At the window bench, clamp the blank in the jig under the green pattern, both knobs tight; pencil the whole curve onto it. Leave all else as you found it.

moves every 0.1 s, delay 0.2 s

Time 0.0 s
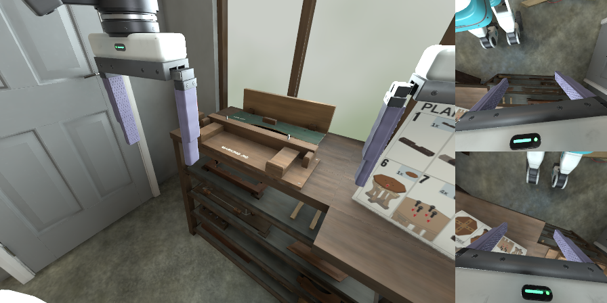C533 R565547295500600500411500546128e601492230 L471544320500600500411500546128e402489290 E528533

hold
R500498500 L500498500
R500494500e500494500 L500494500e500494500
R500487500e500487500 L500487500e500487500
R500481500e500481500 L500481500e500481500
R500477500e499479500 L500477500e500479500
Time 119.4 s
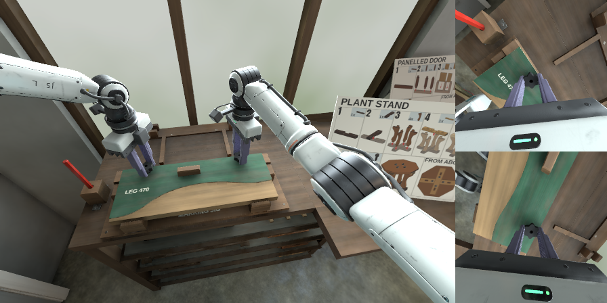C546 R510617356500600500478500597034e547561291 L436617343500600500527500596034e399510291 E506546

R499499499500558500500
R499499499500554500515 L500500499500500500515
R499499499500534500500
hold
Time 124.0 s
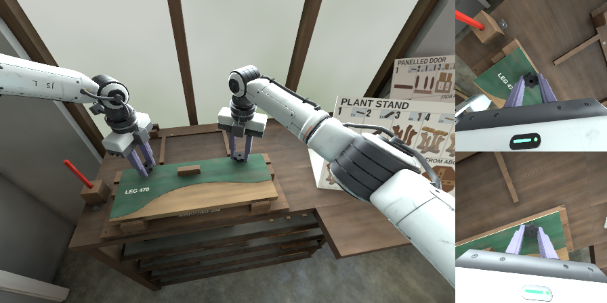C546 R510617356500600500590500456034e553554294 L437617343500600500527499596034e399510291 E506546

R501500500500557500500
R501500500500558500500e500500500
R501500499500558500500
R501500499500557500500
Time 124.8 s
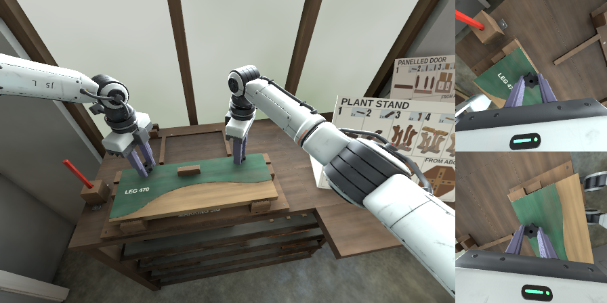C546 R510617356500600500454500411034e552556293 L437617343500600500527499596034e399510291 E506546

R501500498500558500500
R501500498500558500500
R501500498500557500500
R500500498500557500500
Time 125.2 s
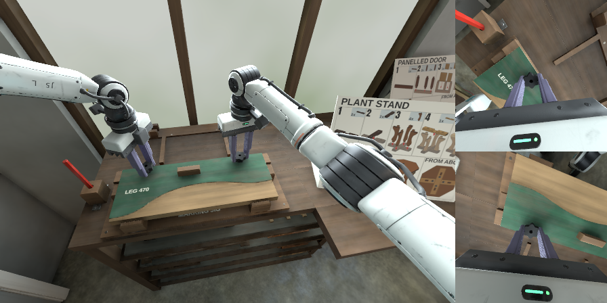C546 R510617356500600500403500476034e550557293 L437617343500600500527500596034e399510291 E506546

R500500498500557500500
R500499498500557500500e499503499
R500499498500557500500
R500499498500557500500
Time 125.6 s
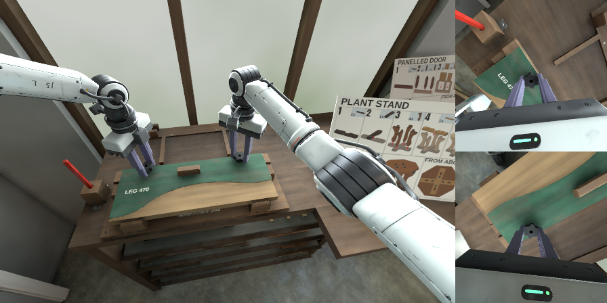C546 R510617356500600500425500566034e548560292 L437617343500600500527500596034e399510291 E506546

R499499498500553500515 L500500499499500500515
R499499498500534500500
hold
hold
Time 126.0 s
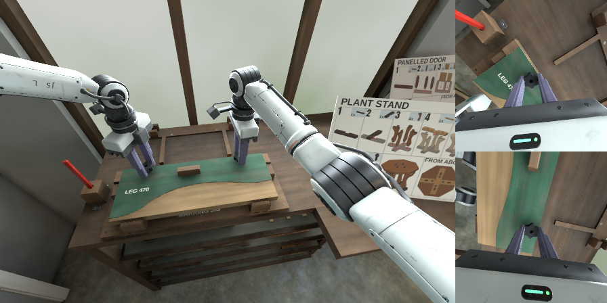C546 R510617356500600500485500599034e547561291 L437617343500600500527500596034e399510291 E506546

hold
hold
R500501501500497500500
R500500500500481500500
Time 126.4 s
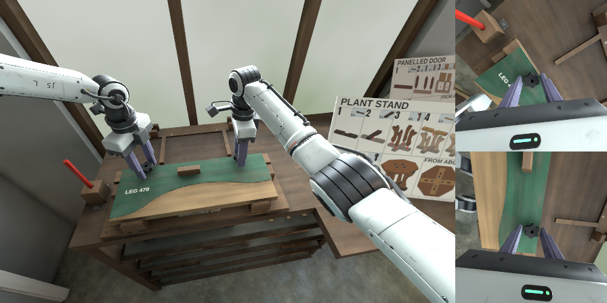C546 R510617356500600500487500599049e547561291 L437617343500600500527500596049e399511291 E506546

R500500500500464500500
R500500500500455500500
R500500500500454500500
R500499500500454500500
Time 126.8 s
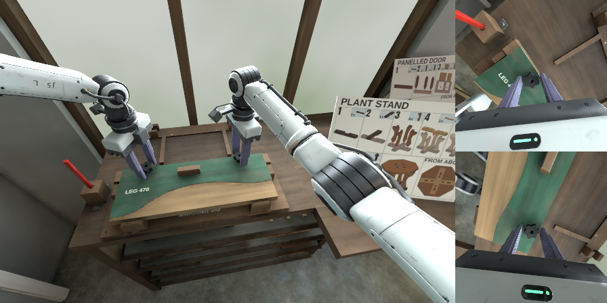C546 R510617356500600500452500588049e547561291 L437617343500600499527500596049e399511291 E506546

R500500500500457500460 L500499500501500500460
R500500500500473500460 L500499500501500500460
R500500500500491500460 L500500500500500500460
hold
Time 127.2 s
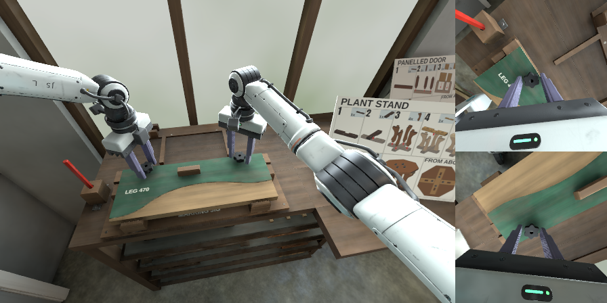C546 R510617356500600500408500539049e549560292 L437617343500600500527500596049e399510291 E506546

R501500500500500500465 L500500500500500501464
hold
L500500499499500500500
hold
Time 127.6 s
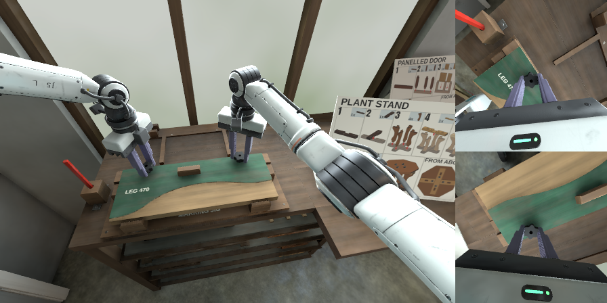C546 R510617356500600500408500538034e549560292 L437617343500600500527500596035e399510291 E506546

hold
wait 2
R501500500500500500515 L500500499500500500515
hold
hold
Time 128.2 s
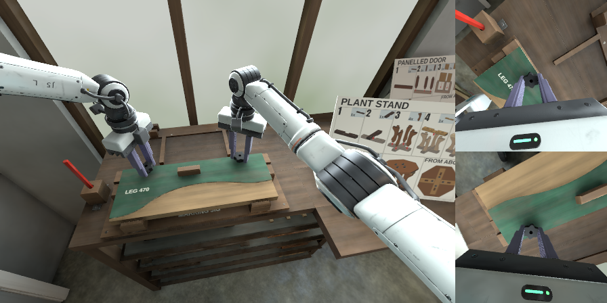C546 R510617356500600500408500538034e549560292 L437617343500600500527499596034e399510291 E506546

hold
hold
L500500501
R499500500500500500460 L500500501500500500460
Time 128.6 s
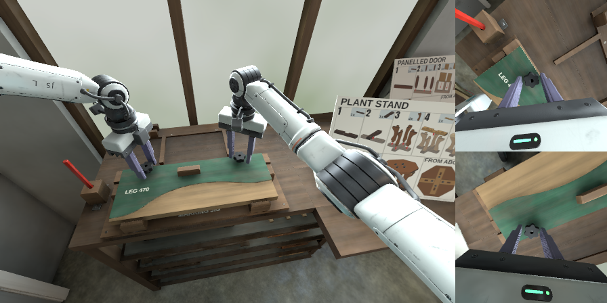C546 R510617356500600500408500538049e549560292 L437617343500600500527500596049e399510291 E506546

R499500500500500500460 L500500500500500500460
R500500500500500500460 L500500500500500500460
L500500500500500500460
R500500500500500500460
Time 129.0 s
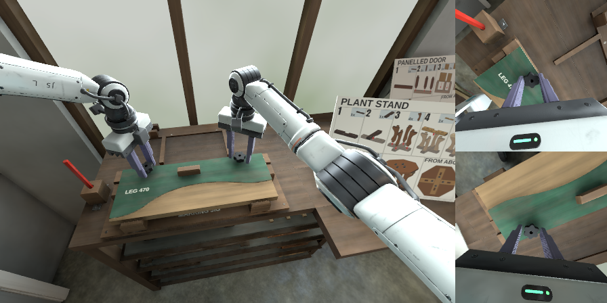C546 R510617356500600500408500538049e549560292 L437617343500600500527500596035e399510291 E506546

R501500499500500500490
R501500499500500500490
R500500499500500499490
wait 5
R501500499500500500515 L500500499500500500515
hold
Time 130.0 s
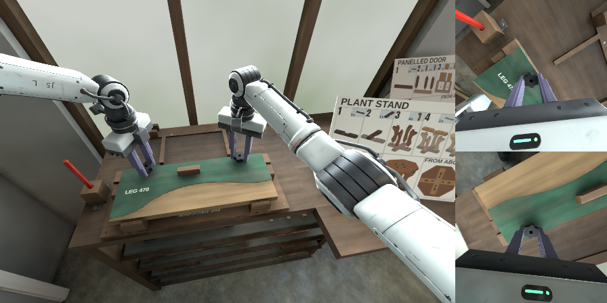C546 R510617356500600500408500538034e549560292 L437617343500600500527499596034e399510291 E506546

hold
hold
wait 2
R500500501500500500460 L500500501500500500460
R500500501500500500460 L500500501500500500460
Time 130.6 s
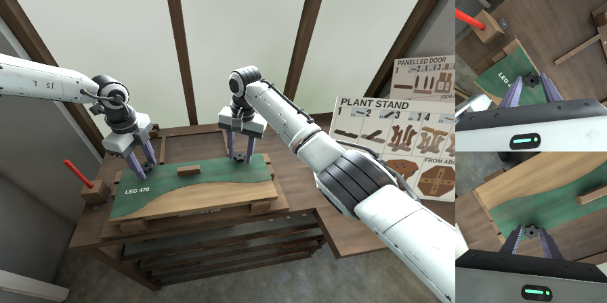C546 R510617356500600500408500538049e549560292 L437617343500600500527500596049e399510291 E506546

R499500500500500500460 L500500500500500500460
hold
R500500500500500500460 L500500500500500500463
hold
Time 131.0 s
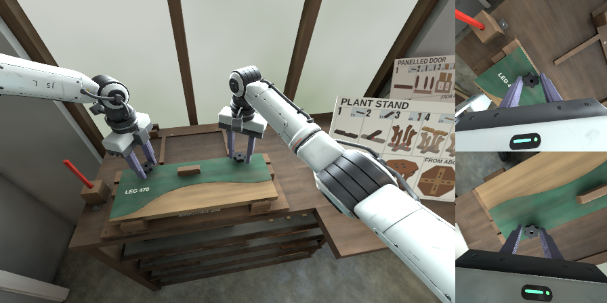C546 R510617356500600500408500538039e549560292 L437617343500600500527500596037e399510291 E506546

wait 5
R501500500500500500515 L499500499499500500515
hold
hold
hold
hold
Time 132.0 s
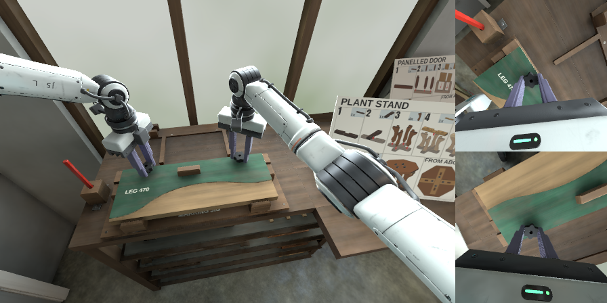C546 R510617356500600500408500538034e549560292 L437617343501600500527500596035e399510291 E506546

R499500500500500500500 L501499501
R499500500500500500460 L501500501500500500460
R499499500500500500460 L500500500500500500460
R500500500500500500460 L500500500500500500460
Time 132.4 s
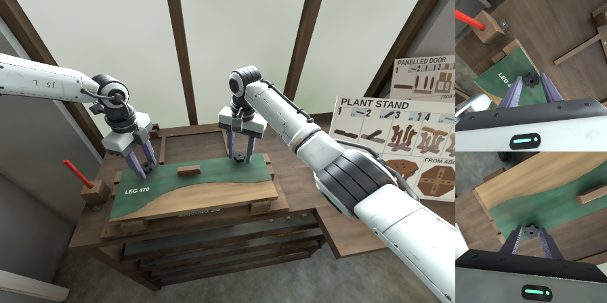C546 R510617356500600500408500538049e549560292 L437617343500600500527500596049e399511291 E506546

R500500500
hold
R500500500500500500464 L500500499500500500490
L500500499500500500490
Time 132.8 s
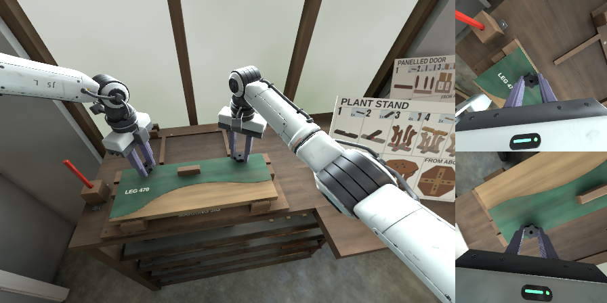C546 R510617356500600500408500538035e549560292 L437617343500600500527500596035e399510291 E506546

L500500499500500500490
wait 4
R501500500500500500515 L500500499500500500515
hold
hold
hold
R500500499
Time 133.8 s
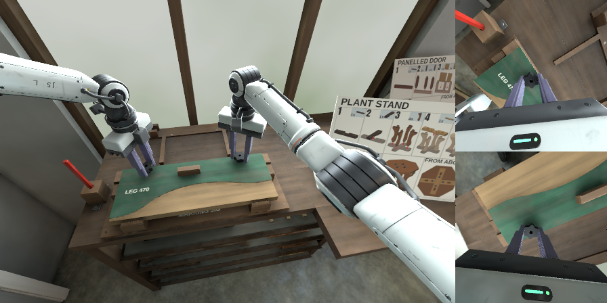C546 R510617356500600500408500538035e549560292 L437617343500600500527500596034e399510291 E506546

hold
R499500500500500500460 L500500501500500500460
R500500500500500500460 L500500501500500500460
R500500500500500500460 L500500500500500500460
